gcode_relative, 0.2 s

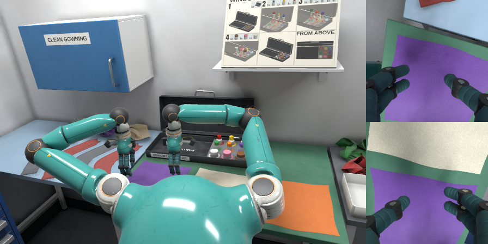R 355 72 89, 0 1 -100, -100 1 0, 49, tips 0 -34 146, 12 32 147, -12 32 146. L 353 271 83, 0 -1 -100, 100 -1 0, 50, tips 0 34 146, 12 -33 147, -12 -33 147. Base. Camera -530 -111 698, 90 14 -42, 12 -99 -8

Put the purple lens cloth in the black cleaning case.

T1 G91 G1 X0.0 Y0.0 Z0.0 A0.0 B0.0 C0.0 S49.7
T2 G91 G1 X0.0 Y0.0 Z0.0 A0.0 B0.0 C0.0 S49.8
M100 (base) 0.0 0.6 -0.2
